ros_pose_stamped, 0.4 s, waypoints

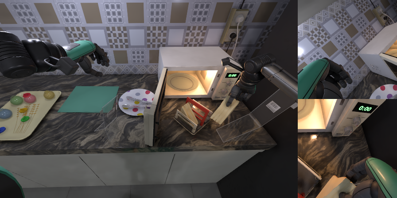R 551 -302 181, -28 21 -94, 75 -56 -35, 15, tips 15 33 124, 24 63 126, 6 62 125, -10 43 56, -22 42 51. L 441 228 382, 48 -14 -87, -84 22 -50, 26, tips 15 -27 124, 21 -67 126, 4 -67 125, -12 -68 122, -28 -70 109. Base. Head 8 43. Camera 85 12 597, 72 11 -68, 15 -99 0
right_pose: {position: {x: 0.5507, y: -0.3020, z: 0.1813}, orientation: {x: -0.880, y: -0.441, z: 0.080, w: 0.157}}
right_gripper: {position: 0.0146}
right_thumb: {thumb_x: 0.0154, thumb_y: 0.0329, thumb_z: 0.1240}
right_index: {index_x: 0.0237, index_y: 0.0633, index_z: 0.1256}
right_middle: {middle_x: 0.0064, middle_y: 0.0616, middle_z: 0.1254}
right_ring: {ring_x: -0.0104, ring_y: 0.0426, ring_z: 0.0560}
right_little: {little_x: -0.0219, little_y: 0.0417, little_z: 0.0511}
left_pose: {position: {x: 0.4412, y: 0.2280, z: 0.3824}, orientation: {x: -0.588, y: 0.767, z: -0.207, w: 0.154}}
left_gripper: {position: 0.0255}
left_thumb: {thumb_x: 0.0154, thumb_y: -0.0268, thumb_z: 0.1238}
left_index: {index_x: 0.0213, index_y: -0.0673, index_z: 0.1256}
left_middle: {middle_x: 0.0041, middle_y: -0.0672, middle_z: 0.1252}
left_ring: {ring_x: -0.0122, ring_y: -0.0678, ring_z: 0.1217}
left_little: {little_x: -0.0278, little_y: -0.0695, little_z: 0.1094}
base: {forward: 0.0000, left: 0.0000, turn_left: 0.000}
head: {pan: 0.148, tilt: 0.747}

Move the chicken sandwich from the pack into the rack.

right_pose: {position: {x: 0.5959, y: -0.2953, z: 0.1802}, orientation: {x: -0.804, y: -0.568, z: 0.098, w: 0.142}}
right_gripper: {position: 0.0003}
right_thumb: {thumb_x: 0.0155, thumb_y: 0.0404, thumb_z: 0.1220}
right_index: {index_x: 0.0232, index_y: 0.0591, index_z: 0.1245}
right_middle: {middle_x: 0.0062, middle_y: 0.0583, middle_z: 0.1242}
right_ring: {ring_x: -0.0107, ring_y: 0.0426, ring_z: 0.0558}
right_little: {little_x: -0.0212, little_y: 0.0408, little_z: 0.0518}
left_pose: {position: {x: 0.4409, y: 0.2279, z: 0.3825}, orientation: {x: -0.588, y: 0.767, z: -0.207, w: 0.154}}
left_gripper: {position: 0.0257}
left_thumb: {thumb_x: 0.0154, thumb_y: -0.0274, thumb_z: 0.1239}
left_index: {index_x: 0.0214, index_y: -0.0681, index_z: 0.1256}
left_middle: {middle_x: 0.0041, middle_y: -0.0678, middle_z: 0.1251}
left_ring: {ring_x: -0.0122, ring_y: -0.0679, ring_z: 0.1218}
left_little: {little_x: -0.0278, little_y: -0.0689, little_z: 0.1094}
base: {forward: -0.0001, left: -0.0001, turn_left: 0.000}
